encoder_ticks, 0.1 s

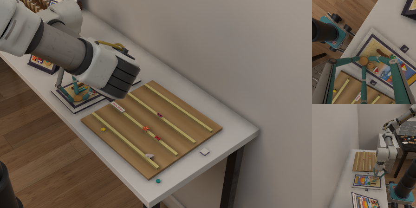R joints 48 9 -95 100 47 -87 84, 370 127 25, 0 0 -100, 99 17 0, 32, tips 0 -23 200, 20 11 199, -19 11 199. Torso joints 531. Base. Camera -70 -912 925, 45 62 -65, 81 -59 0
2592,2149,963,3180,2581,1061,3009,32,0,-23,200,20,11,199,-19,11,199,531,0,0,2048

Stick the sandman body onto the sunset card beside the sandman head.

2593,2150,965,3186,2582,1056,3011,33,0,-22,200,20,12,200,-20,11,200,531,0,0,2048
